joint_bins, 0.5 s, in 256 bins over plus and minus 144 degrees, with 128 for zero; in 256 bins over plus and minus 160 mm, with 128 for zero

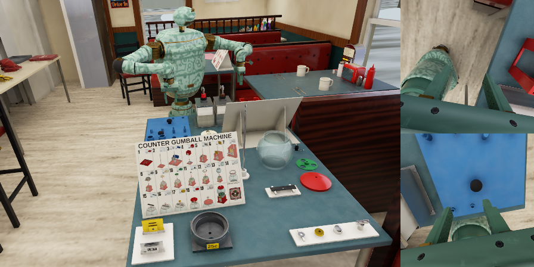R joints 82 72 -85 131 -133 102 57, 364 -297 161, 1 1 -100, -49 -87 -1, 52. L joints 74 60 -70 122 118 -117 -20, 413 265 179, 0 0 -100, 87 -49 0, 56. Torso joints 302. Base. Camera 1827 -1096 778, -73 51 -46, 59 81 -4

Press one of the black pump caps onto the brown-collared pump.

119 128 122 123 123 114 132 120 128 128 128 128 128 128 128 129 128 128 128 128
